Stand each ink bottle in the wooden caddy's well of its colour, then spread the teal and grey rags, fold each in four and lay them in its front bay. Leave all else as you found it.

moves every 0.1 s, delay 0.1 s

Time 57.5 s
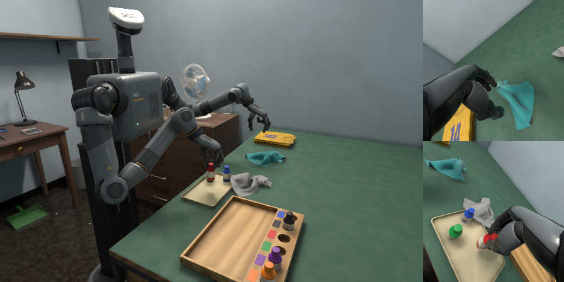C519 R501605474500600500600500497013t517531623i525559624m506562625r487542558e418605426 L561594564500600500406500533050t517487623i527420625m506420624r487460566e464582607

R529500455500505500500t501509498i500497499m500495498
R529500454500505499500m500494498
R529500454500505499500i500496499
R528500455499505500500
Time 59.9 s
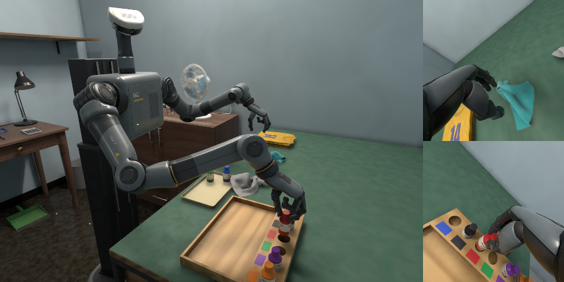C519 R553610401500600500596500471013t517531624i525559624m506562625r486543557e443586411 L561594564500600500406500533050t517487623i527420625m506420624r487460566e464582607

R500505497
R500507497
R501509497
R500510498
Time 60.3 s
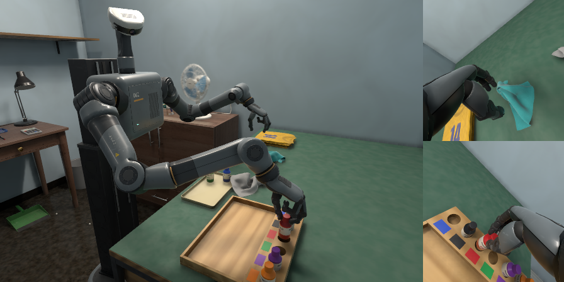C519 R553613399500600500596500471013t517531624i525559624m506562625r486543557e443586411 L561594564500600500406500533050t517487623i527420625m506420624r487460566e464582607

R500512499
R500512500
R500510500 L499500501
R500507500
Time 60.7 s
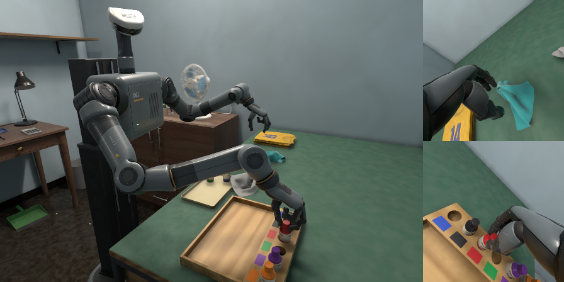C519 R553618399500600500596500471013t517531624i525559624m506562625r486543557e442588412 L561594564500600500406500533050t517487623i527420625m506420624r487460566e464582607

hold
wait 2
Rt500509497i500497499m500494497 L500500499
R499500499
R499501499t500504499i500499500m500497499
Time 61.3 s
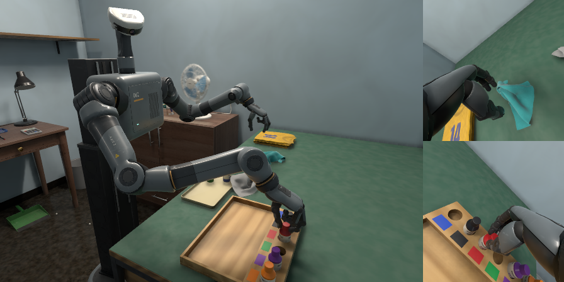C519 R553618399500600500596500471013t517531623i525559624m506562625r486543557e442588412 L561594564500600500406500533050t517487623i527420625m506420624r487460566e464582607

R500502500t500500501i500500501m500500501
Rt500499500i500501500m500501500
Rt500499500i500502500m500502500
R500498499t500498499i500503499m500503499
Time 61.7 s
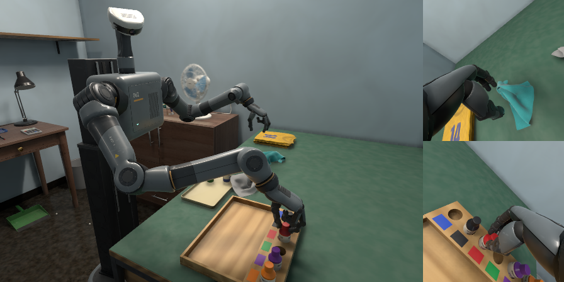C519 R553619399500600500596500471015t517529624i525560625m506563625r486543557e442588412 L561594564500600500406500533050t517487623i527420625m506420624r487460566e464582607

R500491499t500497500i500503500m500503500
R499482501t500492500i501509500m500508500r500499504
R498475504t500488500i501514500m500512500r500498506
R493478513500499500500t500487500i501515500m500513500r500498507
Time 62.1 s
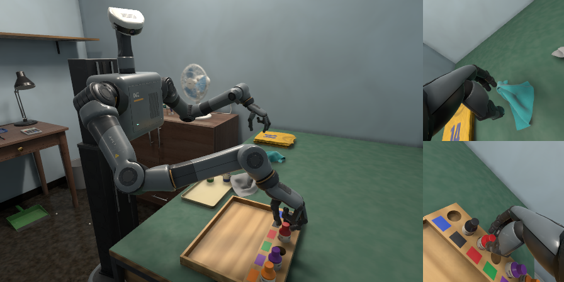C519 R552614399500600500596500471027t517524624i525567624m506569625r487542559e442587411 L561594564500600500406500533050t517487623i527420625m506420624r487460566e464582607

R485487529500498501500m500509500r500499505e490507500 L500500501
R478496541500497501500t500496500r500500504
R474499546500497500500i500502500
R473501548500497500500
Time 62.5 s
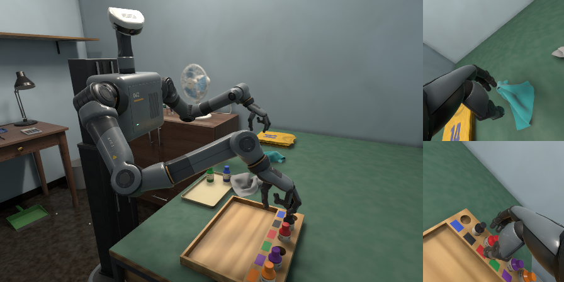C519 R545608413500600500597500474049t517514624i526579624m506580625r487540565e436592413 L561594564500600500406500533050t517487623i527420625m506420624r487460566e464582607

R473501548500497501500r500500501
R473502548500497501500
R473502548500497501500
R473501548501497501500 L500500499
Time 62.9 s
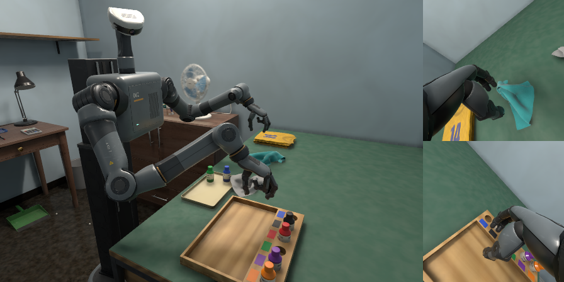C519 R534609433501600499598499478050t517514624i527580624m506580625r487540567e430598419 L561594564500600500406500533050t517487623i527420625m506420624r487460566e464582607

R473501548501496501500
R474501548500496501500
R474501548500497501500
R473501547500497500500
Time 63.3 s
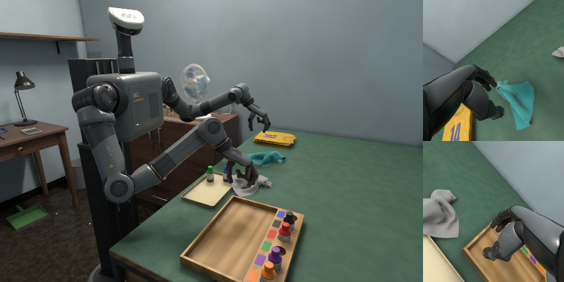C519 R522609454500600500599500483050t517514624i527580624m506580625r487540567e425603425 L561594564500600500406500533050t517487623i527420625m506420624r487460566e464582607

R473501548500497500500
R473501548500497501500e497505513
R474501547500497501500
R474501547500497500500 L500500501
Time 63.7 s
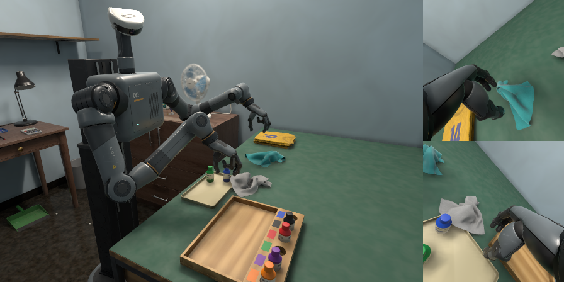C519 R510609475500600499599500487050t517514624i527580624m506580625r487540567e424605431 L561594564500600500406500533050t517487623i527420625m506420624r487460566e464582607

R474500548501496500500e507499507
R476500542e511497504
R482501531500498501500
R489501520
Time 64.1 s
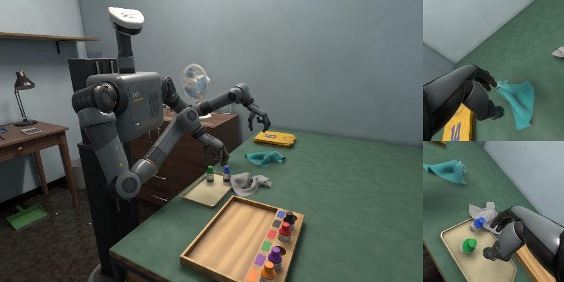C519 R499609494501600500600499491050t517514624i527580624m506580625r487540567e426605435 L561594564500600500406500533050t517487623i527420625m506420624r487460566e464582607

L500499499
hold
R500500499
hold
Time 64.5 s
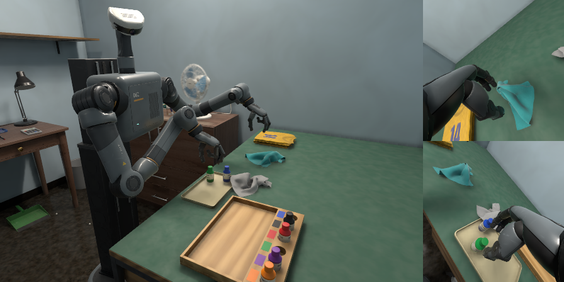C519 R498609497500600500600500492050t517514624i527580624m506580625r487540567e426606436 L561594564500600500406500533050t517487623i527420625m506420624r487460566e464582607

L500500500
L500500501
hold
hold
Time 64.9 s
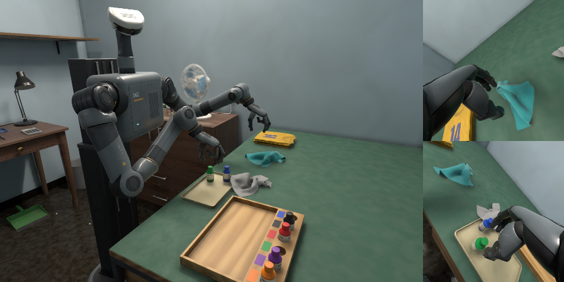C519 R498609497500600500600500492050t517514624i527580624m506580625r487540567e426606436 L561594564500600500406500533050t517487623i527420625m506420624r487460566e464582607

hold
R500500499
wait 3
R499505502t500506500i499495500m500494500
R499511504t500511500i499489500m500489500
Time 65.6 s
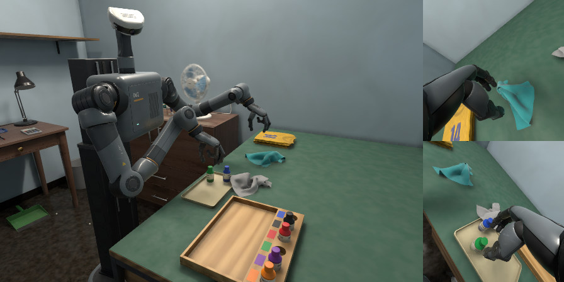C519 R498610497500600500600500492048t517514624i526579624m506579625r487540567e426606436 L561594564500600500406500533050t517487623i527420625m506420624r487460566e464582607

R500515504t500512500i499488500m500488500
R500517503t500511500i499489500m500487500
R499515501t500510500i499490500m500494500 L500500499
R499511500t500503500i500495500m500494500
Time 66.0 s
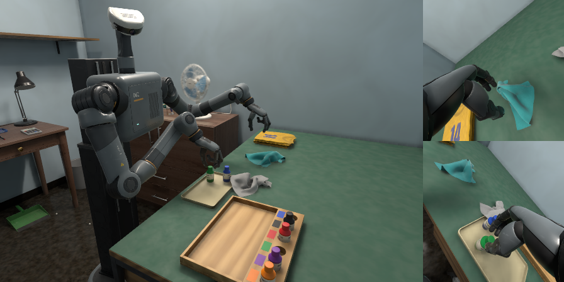C519 R497616499500600500600500492019t517528624i525564625m506564625r487540567e423606435 L561594564500600500406500533050t517487623i527420625m506420624r487460566e464582607

R500507500t500503500i500496500
Rt500501499i500499500m500498499
R500500500t501506498i500498499m500498498r500500498
Rt501509497i500497499m500497498r500500497
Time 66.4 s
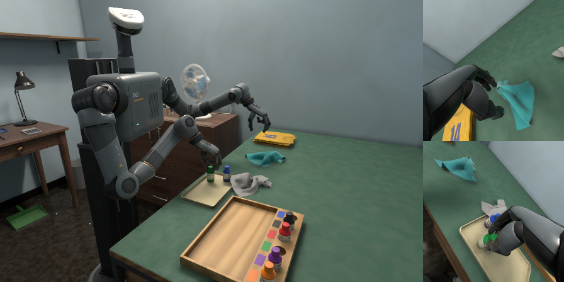C519 R497618499500600500600500492015t517530623i525561624m506562624r487540566e423606435 L561594564500600500406500533050t517487623i527420625m506420624r487460566e464582607

Rt501508498
Rt500505499m500496499r500500497
Rr500500497
hold
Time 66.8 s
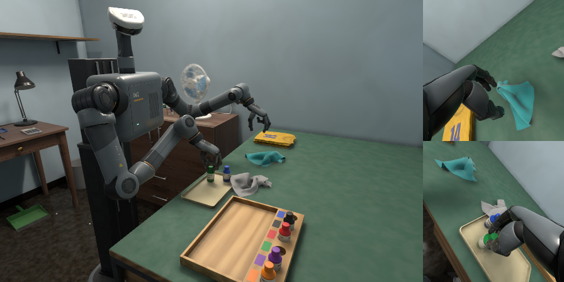C519 R497618499500600500600500492014t517531623i525560624m506562624r487541562e423606435 L561594564500600500406500533050t517487623i527420625m506420624r487460566e464582607

Rt500506499r500500497
hold
R500498500
R500492500r500501498
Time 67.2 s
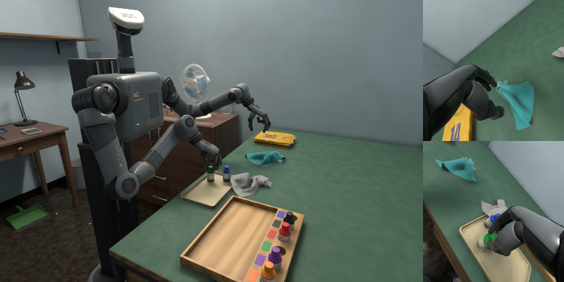C519 R497618499500600500600500492013t517531623i525560624m506562625r487541560e423606435 L561594564500600500406500533050t517487623i527420625m506420624r487460566e464582607

R500483500
R501474498
R502469493r500501499
R507476481500501500500e512494491
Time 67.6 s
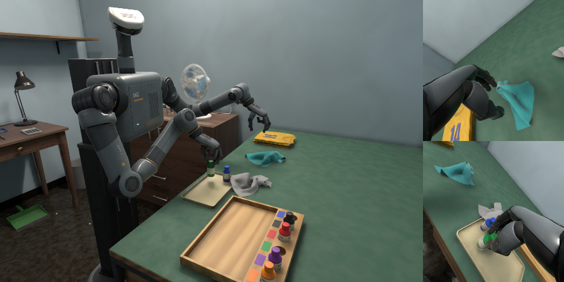C519 R498608497500600500600500492013t517531623i525560624m506562625r487542558e426606437 L561594564500600500406500533050t517487623i527420625m506420624r487460566e464582607

R513487467500503500500e507493479
R517495456500504500500e498495476
R518498452500504500500e492496477
R518500451500504500500
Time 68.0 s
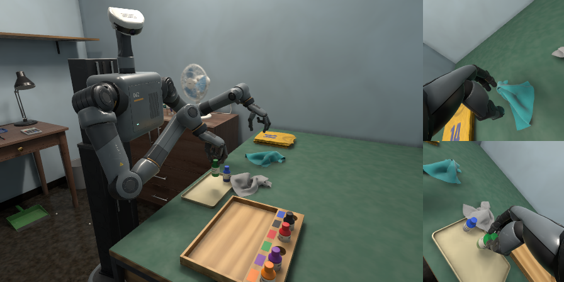C519 R505605480500600500599500487013t517531623i525560624m506562625r487542557e427603428 L561594564500600500406500533050t517487623i527420625m506420624r487460566e464582607

R518500451500504500500t500507498i500497499m500495498r500501499
R519501450500504500500t501508498i500496499
R519501450499504500500t501509498
R519500451499504499500i500496499m500494498
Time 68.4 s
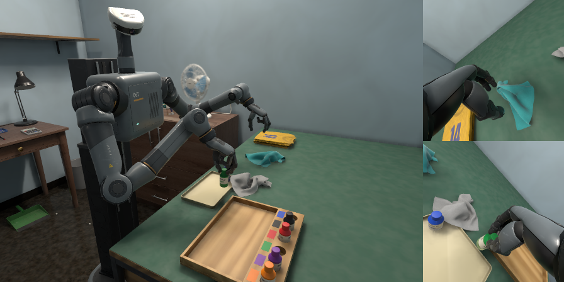C519 R513605458499600500598501481013t517532623i525560624m506562624r486543557e423601420 L561594564500600500406500533050t517487623i527420625m506420624r487460566e464582607

R519500451500504499500
R518500451500504500500 L499500501
R518500450500504500500
R519500451500504499500
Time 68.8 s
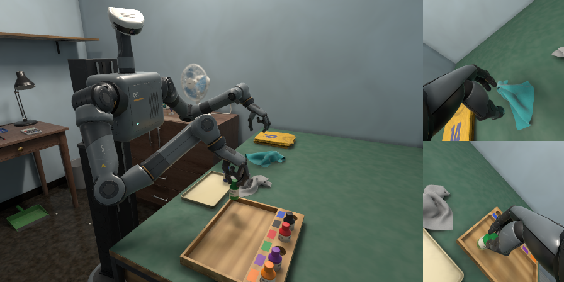C519 R521606437499600500597501476013t517532624i525560624m506562625r486543556e423598414 L561594564500600500406500533050t517487623i527420625m506420624r487460566e463582607

R519500451500504499500
R518500450499504500500 L500500499
R518500450499504500500e506488485
R518500451500504499500
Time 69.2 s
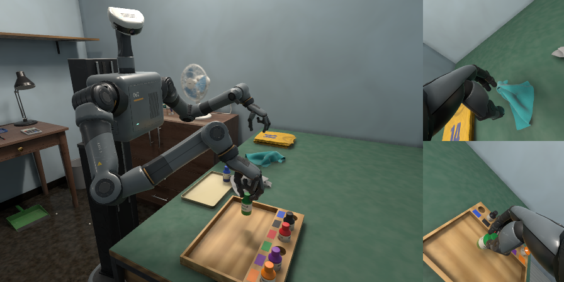C519 R529606415499600500595501470013t517532624i525560624m506562625r486543556e425594408 L561594564500600500406500533050t517487623i527420625m506420624r487460566e464582607

R518500451500504499500
R518501454500504499500 L500499500
R519501457500504499500
R522503468 L500500501
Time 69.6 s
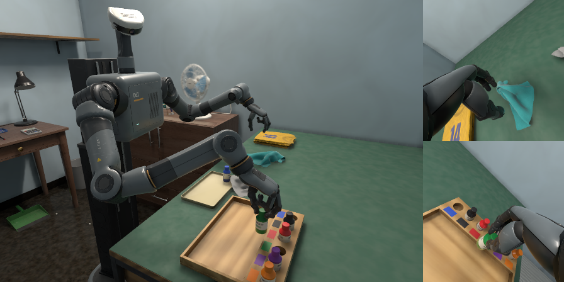C519 R537607395500600501594500465013t517532624i525560624m506562625r486543556e430588404 L561594564500600500406500533050t517487623i527420625m506420624r487460566e464582607

R522506479499501500500
R518506488
R513505494
R507503498
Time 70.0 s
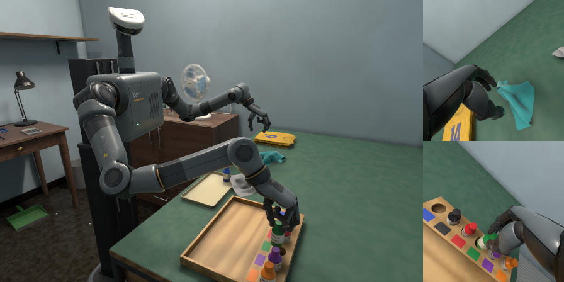C519 R545609388499600500593501464013t517532624i525560624m506562625r486543556e437585404 L561594564500600500406500533050t517487623i527420625m506420624r487460566e464582607

Rt500508498m500495499
R499500500t500506498i500497499m500496499
hold
hold
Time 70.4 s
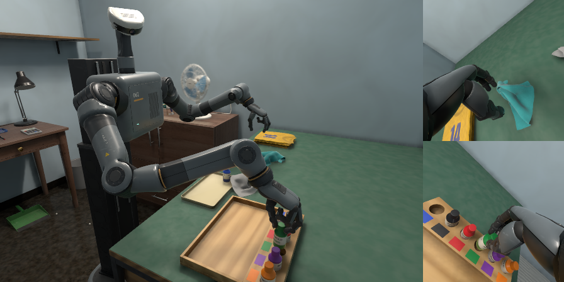C519 R546609388500600500593500464013t517531623i525560624m506562625r486543556e437585404 L561594564500600500406500533050t517487623i527420625m506420624r487460566e464582607

hold
L500500499
hold
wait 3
R500500501499500499500
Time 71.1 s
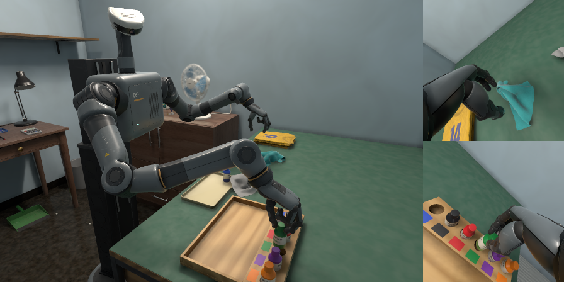C519 R546609388500600500593500464013t517531623i525560624m506562625r486543556e437585404 L561594564500600500406500533050t517487623i527420625m506420624r487460566e464582607

R500501501
R499503501497500498500
R499504502496500498500 L500499501
R499506502497500499500
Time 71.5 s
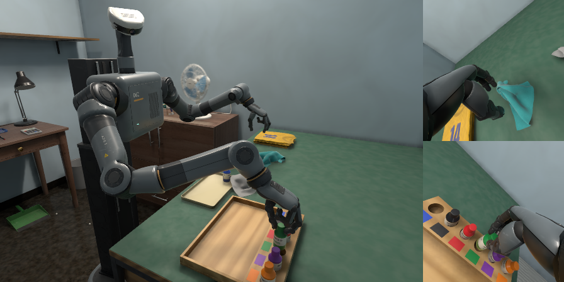C519 R546611388502600496593496464013t517531623i525560624m506562625r486543556e435586405 L561594564500600500406500533050t517487623i527420625m506420624r487460566e464582607

R500509501498500499500
R500512500
R500513500
R499510500 L500500499
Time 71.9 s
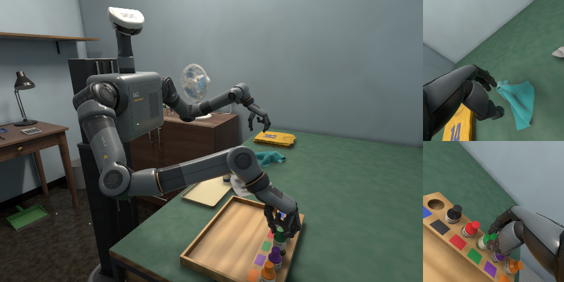C519 R546615388503600494593495464013t517531623i525560624m506562625r486543556e434588406 L561594564500600500406500533050t517487623i527420625m506420624r487460566e464582607

R499506499
R500503500
L499500501
hold
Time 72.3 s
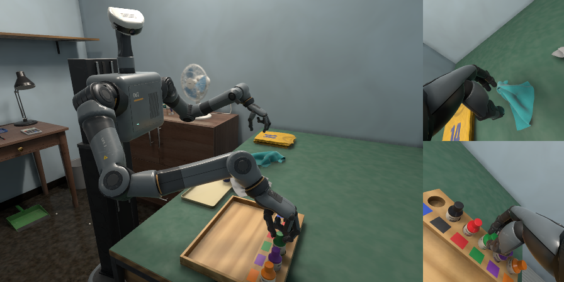C519 R546617388503600494593495464013t517531623i525560624m506562625r486543556e434588406 L561594564500600500406500533050t517487623i527420625m506420624r487460566e464582607

hold
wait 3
R499499499 L500500499
hold
hold
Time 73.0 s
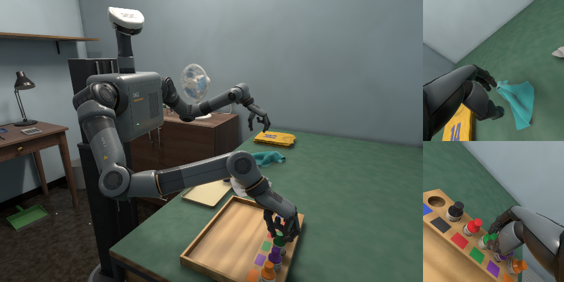C519 R545617388503600494593495464013t517531623i525560624m506562625r486543556e433588406 L561594564500600500406500533050t517487623i527420625m506420624r487460566e464582607

hold
R500501500t500503500i500499500m500497499
R500502500t499500500i500499500m500499500
Rt500499500i500501500m500501500
R500499500t500499500i500502500m500502500
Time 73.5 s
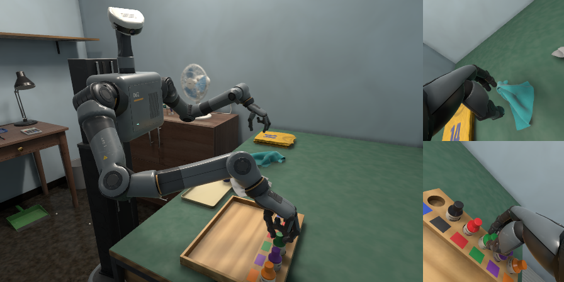C519 R545618388503600494593495464015t516530624i525560624m506562625r486543556e433588406 L561594564500600500406500533050t517487623i527420625m506420624r487460566e464582607

R500494500t500498500i500503500m500503500
R499487501t500497500i500503500m500503500
R498481504t500492500i501509500m500509500r500498504
R497478511500499500500t501487500i501514500m500513499r500497506
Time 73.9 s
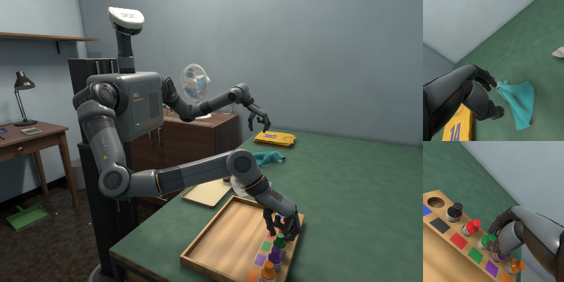C519 R545614388503600494593495464021t516527624i525563624m506566625r486543557e434587405 L561594564500600500406500533050t517487623i527420625m506420624r487460566e464582607

R494485527500496500500t501487500i501515500m500513499r500498507 L500500501
R490494543500493501500r500499506
R487500551501492501500t500496500
R487500552501492501500e493509507
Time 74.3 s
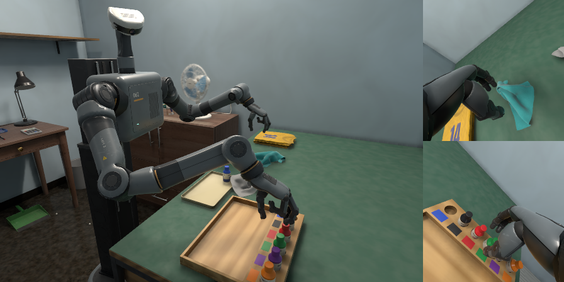C519 R542609402503600494595495471049t517514624i526579624m506580624r487540565e431591408 L561594564500600500406500533050t517487623i527420625m506420624r487460566e464582607

R486501552501493502500r500500501
R486501551501493501500r500500501
R487501552501492501500
R487501552501492501500
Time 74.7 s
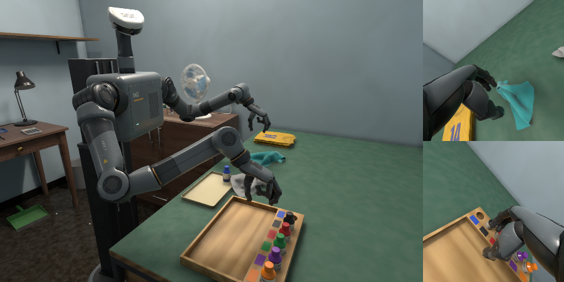C519 R536609425503600496598496481050t517513624i527580624m506580624r487540566e429595412 L561594564500600500406500533050t517487623i527420625m506420624r487460566e464582607

R487501552501492501500
R486501552501492501500
R487500552501492501500
R487500552501493502500
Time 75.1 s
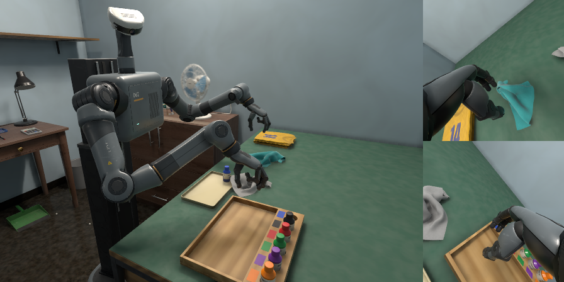C519 R530609448502600497600497493050t517513624i527580624m506580624r487540567e430598418 L561594564500600500406500533050t517487623i527420625m506420624r487460566e464582607

R487500552501493501500
R487501552501492501500e507503513
R486501552501492501500
R486500552501492501500
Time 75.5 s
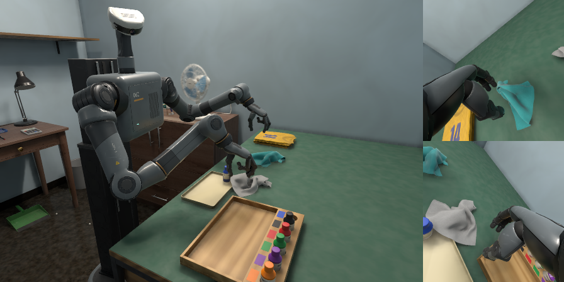C519 R524609470501600498600499504050t517513624i527580624m506580624r487540567e433600424 L561594564500600500406500533050t517487623i527420625m506420624r487460566e464582607

R487500552501492501500
R488501550501493501500e513498513
R490500541501494500500e515493504
R492500528501496500500e511495503
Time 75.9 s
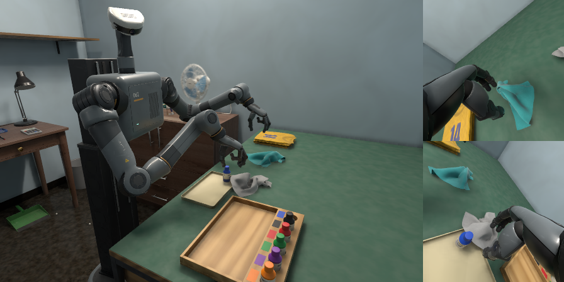C519 R519609493500600499599500515050t517513624i527580624m506580624r487540567e438599430 L561594564500600500406500533050t517487623i527420625m506420624r487460566e464582607

R496500514501498501500
hold
R500500500
hold
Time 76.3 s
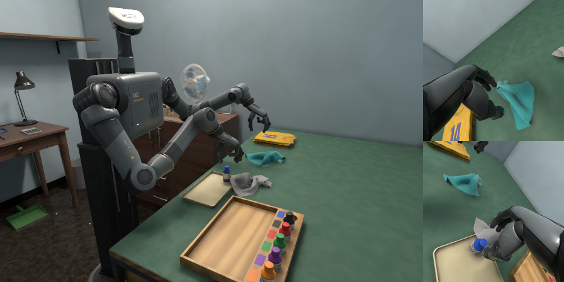C519 R517609498500600500598500518050t517513624i527580624m506580624r487540567e440598431 L561594564500600500406500533050t517487623i527420625m506420624r487460566e464582607

hold
hold
R498505502t500506500i499495500m500495500
R496511504t500511500i499489500m500489500
R496515504t500512500i499488500m500488500
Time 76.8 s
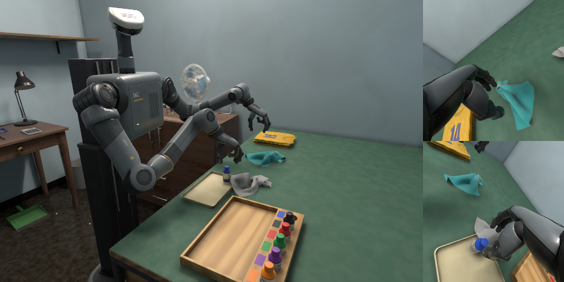C519 R516611499500600500598500518040t517518624i526575624m506575625r487540567e439599431 L561594564500600500406500533050t517487623i527420625m506420624r487460566e464582607

R496516503t500511500i499489500m500488500
R498516502t500511500i499490500m500490500
R499512500t500502499i500499500m500498500
R500506500t500500499i500499500m500499500
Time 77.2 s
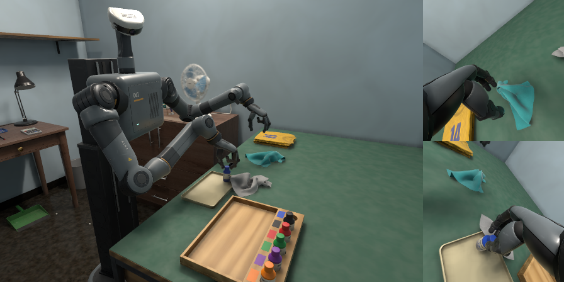C519 R515618500500600500598500518017t517530624i525563625m506563625r487540567e436600431 L561594564500600500406500533050t517487623i527420625m506420624r487460566e464582607

Rt500501500i500499500m500499500
Rt500506499i500496499m500496499r500500499
Rt501510498i500495499m500495498r500500497
Rt501511497i500495499m500495498
